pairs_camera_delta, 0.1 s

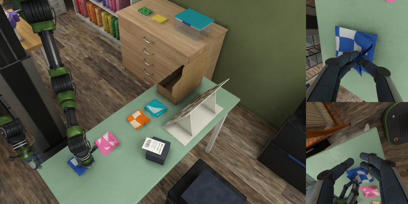R -590 323 1146, 21 69 69, -41 -58 70, 13, tips 0 -15 145, 12 15 147, -12 14 146. L -389 337 1228, -37 40 84, 69 72 -4, 0, tips 0 7 146, 12 -5 147, -12 -4 148. Base. Camera 1204, 2 -64 -77

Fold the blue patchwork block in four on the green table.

R: position x=+0 y=+0 z=+0 grip=+1 thumb thumb_x=+0 thumb_y=-1 thumb_z=+0 index index_x=+0 index_y=+0 index_z=+0 middle middle_x=+0 middle_y=+1 middle_z=+0 | L: position x=+3 y=+6 z=+4 rotation rx=+0.6 ry=-0.7 rz=+0.6 thumb thumb_x=+0 thumb_y=-16 thumb_z=-8 index index_x=+0 index_y=+12 index_z=-6 middle middle_x=+0 middle_y=+13 middle_z=-6 | base forward=+0 left=+0 turn_left=+0.0
